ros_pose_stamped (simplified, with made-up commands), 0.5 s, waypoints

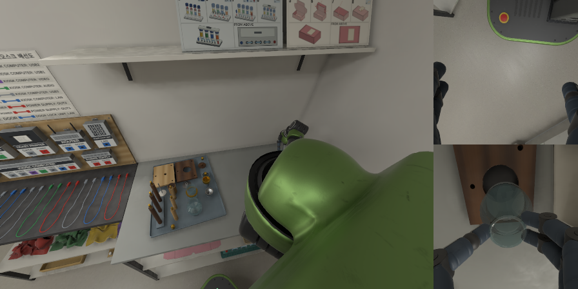R 260 -876 944, -2 3 -100, -76 65 4, 32, tips 0 -24 145, 12 25 146, -12 24 146. L 73 219 743, 13 0 -99, -99 0 -13, 126, tips 0 75 145, 12 -74 147, -12 -74 147. Base. Head -47 41. Camera 88 -65 1616, 52 -55 -65, -73 -68 0
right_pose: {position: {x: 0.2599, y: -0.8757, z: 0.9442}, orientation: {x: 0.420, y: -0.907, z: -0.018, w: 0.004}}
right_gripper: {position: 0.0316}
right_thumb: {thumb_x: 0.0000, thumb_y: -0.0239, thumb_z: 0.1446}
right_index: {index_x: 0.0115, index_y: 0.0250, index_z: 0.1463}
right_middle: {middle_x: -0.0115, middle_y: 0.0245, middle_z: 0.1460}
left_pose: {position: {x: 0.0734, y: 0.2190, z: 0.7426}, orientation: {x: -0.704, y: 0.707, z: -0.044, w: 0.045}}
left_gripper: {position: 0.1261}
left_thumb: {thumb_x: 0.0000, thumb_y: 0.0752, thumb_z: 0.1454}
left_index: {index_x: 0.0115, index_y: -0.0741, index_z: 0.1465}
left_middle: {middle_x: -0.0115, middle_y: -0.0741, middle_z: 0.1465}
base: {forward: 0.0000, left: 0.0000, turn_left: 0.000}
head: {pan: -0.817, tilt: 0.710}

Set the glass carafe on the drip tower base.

right_pose: {position: {x: 0.2466, y: -0.9002, z: 0.9027}, orientation: {x: 0.393, y: -0.919, z: -0.013, w: 0.006}}
right_gripper: {position: 0.0167}
right_thumb: {thumb_x: 0.0000, thumb_y: -0.0108, thumb_z: 0.1405}
right_index: {index_x: 0.0115, index_y: 0.0133, index_z: 0.1432}
right_middle: {middle_x: -0.0115, middle_y: 0.0138, middle_z: 0.1430}
left_pose: {position: {x: 0.0734, y: 0.2192, z: 0.7425}, orientation: {x: -0.704, y: 0.707, z: -0.044, w: 0.044}}
base: {forward: -0.0001, left: 0.0002, turn_left: 0.000}
